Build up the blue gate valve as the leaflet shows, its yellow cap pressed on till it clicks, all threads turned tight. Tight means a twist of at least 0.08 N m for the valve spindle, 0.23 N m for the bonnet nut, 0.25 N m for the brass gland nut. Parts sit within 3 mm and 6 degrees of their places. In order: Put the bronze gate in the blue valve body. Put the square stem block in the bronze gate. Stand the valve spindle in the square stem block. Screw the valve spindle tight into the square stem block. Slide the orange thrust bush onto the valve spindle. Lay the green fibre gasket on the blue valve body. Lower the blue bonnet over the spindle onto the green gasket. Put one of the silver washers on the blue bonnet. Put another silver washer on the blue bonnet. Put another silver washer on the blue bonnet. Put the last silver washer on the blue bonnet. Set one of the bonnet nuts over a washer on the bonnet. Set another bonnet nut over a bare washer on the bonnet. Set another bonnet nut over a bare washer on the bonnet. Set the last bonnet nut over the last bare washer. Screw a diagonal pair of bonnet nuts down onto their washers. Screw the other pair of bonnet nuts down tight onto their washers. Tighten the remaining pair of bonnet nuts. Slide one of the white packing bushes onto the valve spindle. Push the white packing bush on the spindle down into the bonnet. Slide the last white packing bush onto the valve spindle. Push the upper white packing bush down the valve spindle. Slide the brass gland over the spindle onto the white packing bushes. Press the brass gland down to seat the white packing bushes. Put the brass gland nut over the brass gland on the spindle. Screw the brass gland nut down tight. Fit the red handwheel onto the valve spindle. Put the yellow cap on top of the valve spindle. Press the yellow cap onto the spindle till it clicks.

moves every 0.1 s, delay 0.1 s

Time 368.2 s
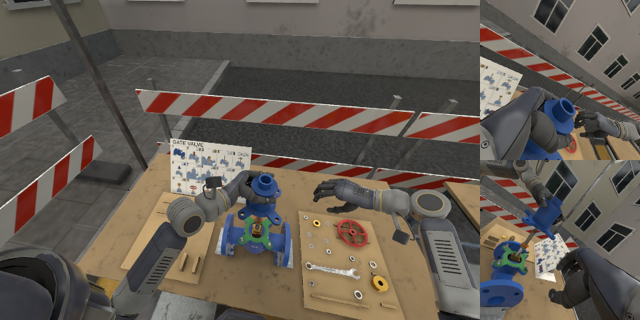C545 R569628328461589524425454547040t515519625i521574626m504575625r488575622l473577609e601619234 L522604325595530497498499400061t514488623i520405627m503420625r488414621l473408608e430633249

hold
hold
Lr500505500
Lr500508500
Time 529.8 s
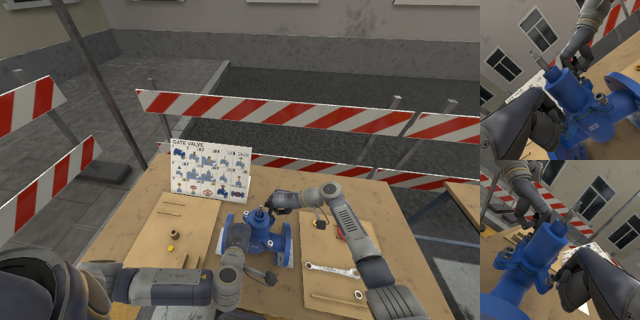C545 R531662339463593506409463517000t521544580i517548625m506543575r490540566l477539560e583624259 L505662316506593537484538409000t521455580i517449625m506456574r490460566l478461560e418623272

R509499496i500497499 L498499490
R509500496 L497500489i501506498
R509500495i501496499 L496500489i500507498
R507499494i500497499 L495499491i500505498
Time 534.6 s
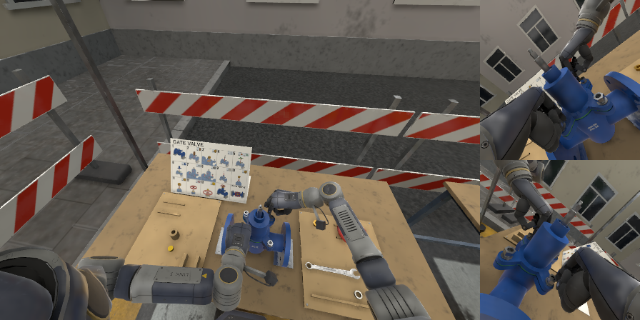C545 R531662339463593506409463517000t521544580i517548624m506543575r490540566l477539560e583624259 L505662316506593537484538409000t521456580i517451625m506456574r490460566l478461560e419623275

Ri500501500 L498500494
R501499498i500497499 Li501504499
hold
Ri501494498 Li500503499
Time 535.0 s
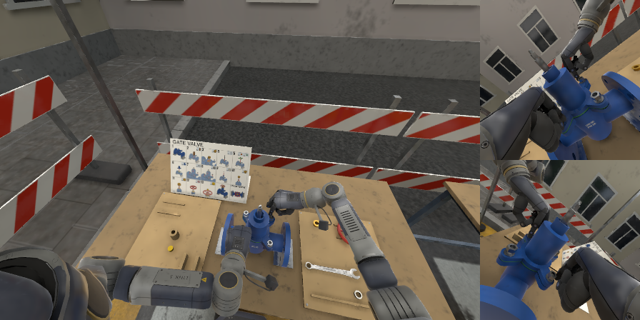C545 R533662339463593506409463517000t521544580i517552626m506543575r490540566l477539560e583624259 L505662314506593537484538409000t521456580i517452625m506456574r490460566l478461560e418623274

R500499498i501493498 L498499498
R503499497i501493498 L497499495
R507499496i501495498 L496500492
R508499495i501494498 L496500491
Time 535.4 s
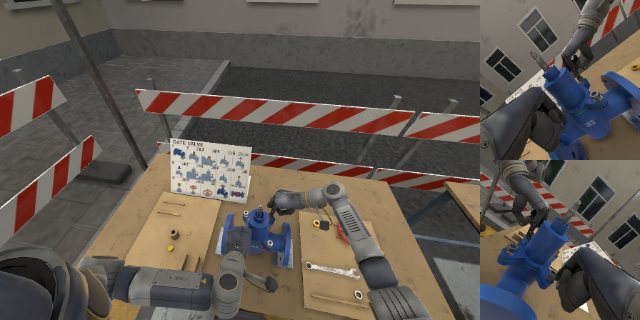C545 R533662338463593506409463517000t521544580i517550625m506543575r490540566l477539560e584624258 L505662313507593537484538409000t521456580i517453624m506456574r490460566l478461560e418623274

R507500495 L495499492i500501500
R500499494 L493499499i500499500
R494500491i500501501 L491500506i500498501e491494500
R494500490i500502501 L490501505i500499501e490494500
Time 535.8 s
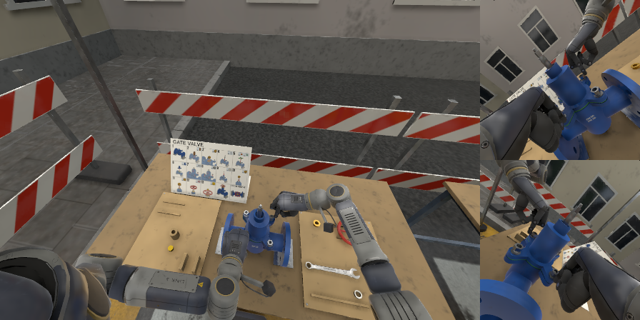C545 R535662337463593506409463517000t521544580i518544623m506543575r490540566l477539560e584624257 L503662312506593537484538409000t521456580i518455623m506456574r490460566l478461560e417622276

R495500490 L490500503i499495502
R495500492i499507503 L492500503i499495502
R495499495i498507503 L494500504i499495502
R493499498 L496499507i498493502
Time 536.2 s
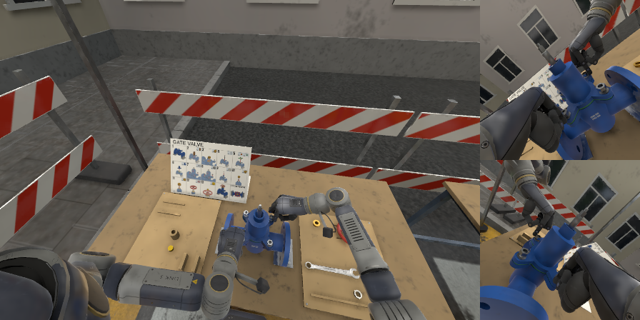C545 R534662333463593506409463517000t521544580i518545623m506543575r490540566l477539560e583626254 L499663313506593537484537409000t521456580i518458623m506456574r490460566l478461560e413619276

R492500501i498507502 L499499509i498492503
R490500502i499506502 L502499510
R490500503 L503500509
R491500504i499505502 L504500509i498493502
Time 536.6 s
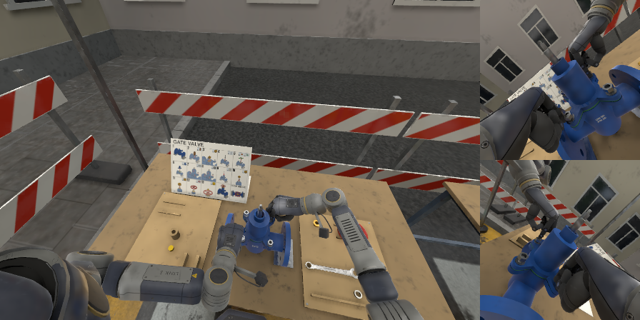C545 R531662333463593506409463517000t521544580i517547624m506543575r490540566l477539560e582627254 L499662317506593537484538409000t521456580i517453624m506456574r490460566l478461560e413619277

R493500503i499505502 L504500507i499495501
R499499503i500499500 L505499500i500499500
R504498506i501497499 L508499493i500501500
R505499507i501497499 L509499494
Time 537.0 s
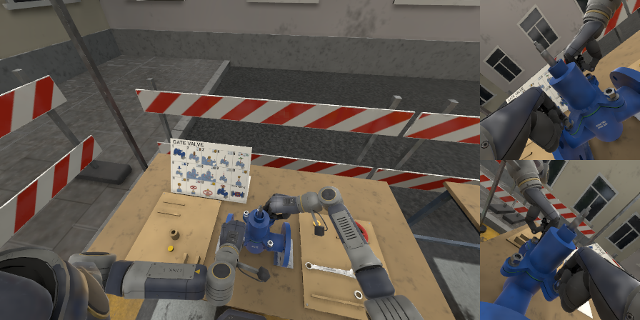C545 R529662335463593506409463517000t521544580i517551625m506543575r490540566l477539560e582626255 L501663318506593537484537409000t521456580i517452625m506456574r490460566l478461560e414620276

R503500507 L509500496i500501500
R503500507 L507500496
R504499505i500495498 L506500495i501504499
R506499501i500498499 L503499493i501503499
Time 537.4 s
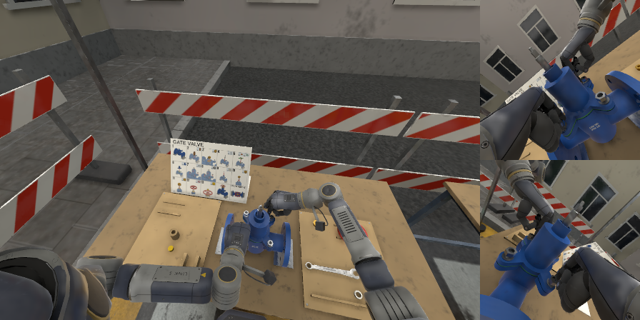C545 R530662338463593506409463517000t521544580i517549625m506543575r490540566l477539560e582624258 L505663317506593537484538409000t521456580i517451625m506456574r490460566l478461560e418622275

R508499498i500499500 L499499490
R509499497i500497499e506498499 L497500489i500503499
R509499497 L497500490i500504499
R509500496i501494498 L496499490
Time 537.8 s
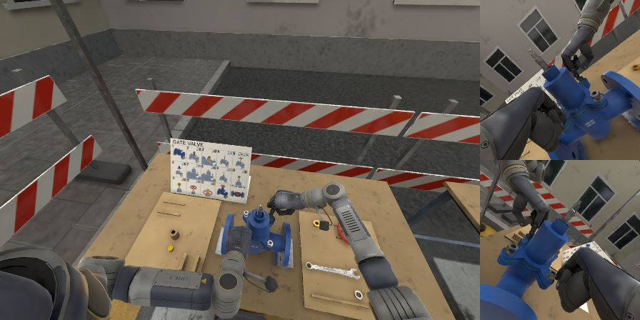C545 R534662338463593506409463517000t521544580i517551626m506543575r490540566l477539560e584623258 L505663313507593537484538409000t521456580i517450625m506456574r490460566l478461560e419622274

R507500494i500499500 L494499492i500503499
R500499492i500499500 L492500499
R493499491i500501500 L491500506i500499500
R492500490 L491500505
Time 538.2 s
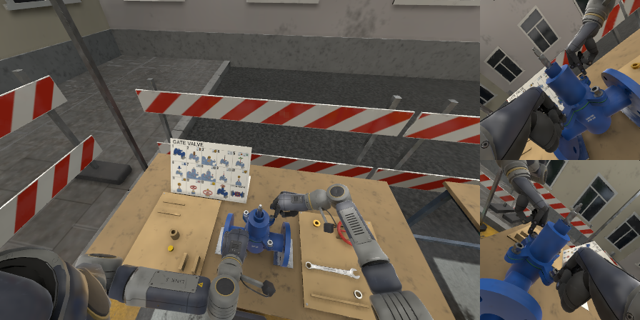C545 R536662336463593506409463517000t521544580i518545624m506543575r490540566l477539560e584624257 L503662312506593537484538409000t521456580i518455623m506456574r490460566l478461560e417621276

R494500490i500503501 L490500504i500498501
R495500492i499506502 L491500503i499494502
R495500494 L493499504
R493500498 L496499507i498492503
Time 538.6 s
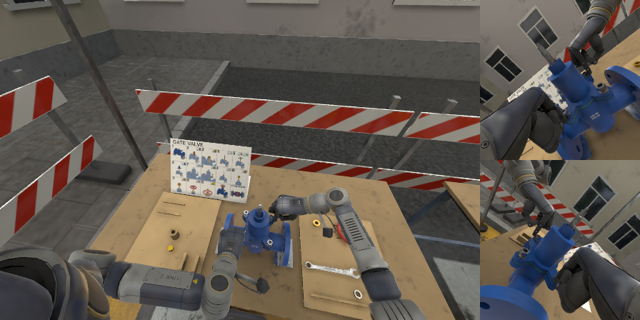C545 R534662333463593506409463517000t521544580i518544623m506543575r490540566l477539560e583626254 L499663313506593537484537409000t521457580i518457623m506456574r490460566l478461560e414619277

R490500500i499504501 L499499510
R489500502 L502499510i498491503
R489500503i499505502 L503500509
R491499504i499506502 L504500509
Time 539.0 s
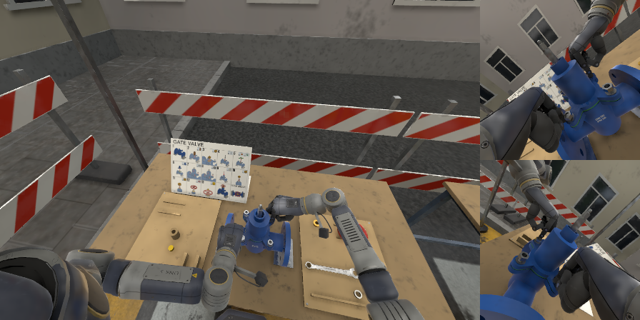C545 R531663333463593506409463516000t521544580i518544623m506543575r490540566l477539560e583626254 L499662317506593537484538409000t521456580i517452625m506456574r490460566l478461560e413618278

R492499503i499506502 L504500507
R498499504i499506502 L505499500i500503499
R504499506i500501500 L507499494
R505499507i500498499 L509499494
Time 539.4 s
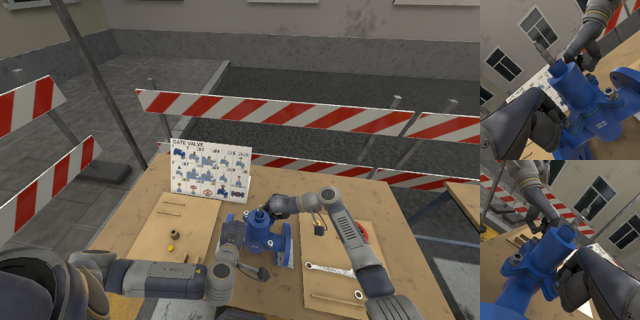C545 R529663335463593506409463517000t521544580i517551626m506543575r490540566l477539560e582626255 L501663318506593537484537409000t521456580i517450625m506456574r490460566l478461560e414619277

R503499507 L509499496i500502500
R504500507 L508500496i500502499
R505500506 L506500495
R507500502i500501500 L503500493i500502499
